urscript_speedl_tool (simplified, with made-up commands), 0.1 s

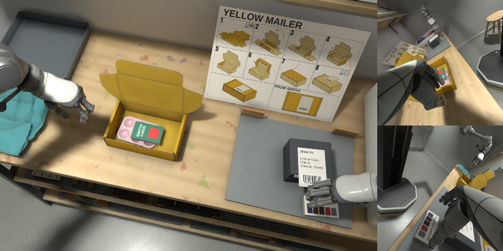R 392 865 199, -1 100 1, -99 -1 10, 99, tips 9 -6 134, 25 108 136, 6 109 136, -11 109 131. L -290 800 416, 0 100 0, -100 0 5, 29, tips 15 -28 134, 26 -73 136, 7 -73 135, -10 -44 71. Base. Camera 969, 2 90 44, 100 -2 0

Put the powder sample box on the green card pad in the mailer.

right: speedl(in_tool([0.002, -0.003, 0.043, 0.00, 0.00, 0.00]), a=5)
right: rq_move(14)
right: set_thumb([0.000, 0.000, 0.000])
right: set_index([0.000, 0.000, 0.000])
right: set_middle([0.000, 0.000, 0.000])
right: set_ring([0.000, 0.000, 0.000])
left: speedl(in_tool([-0.005, -0.004, 0.002, 0.00, 0.00, 0.00]), a=5)
left: rq_move(184)
left: set_thumb([0.000, 0.000, 0.000])
left: set_index([0.000, 0.000, 0.000])
left: set_middle([0.000, 0.000, 0.000])
left: set_ring([0.000, 0.000, 0.000])
set_base([0.000, 0.000, 0.00])
